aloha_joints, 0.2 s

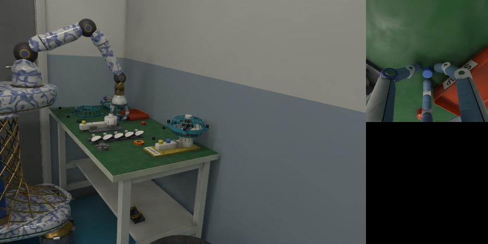R joints 33 57 3 95 -4 28 -23, 480 -253 16, 0 0 -100, 100 -8 0, 36, tips 0 -26 146, 23 13 147, -22 13 146. Torso joints 570. Base. Camera -735 -1523 509, 81 53 -27, 57 -82 9
[0.577, 0.992, 0.047, 1.650, -0.078, 0.496, -0.402, 0.25, 0.000, -0.026, 0.146, 0.023, 0.013, 0.147, -0.022, 0.013, 0.146, 0.570, 0.000, 0.000, 0.000]

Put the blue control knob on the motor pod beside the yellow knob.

[0.577, 0.993, 0.046, 1.650, -0.079, 0.494, -0.402, 0.23, 0.000, -0.024, 0.146, 0.020, 0.011, 0.147, -0.020, 0.012, 0.146, 0.570, 0.000, 0.000, 0.000]
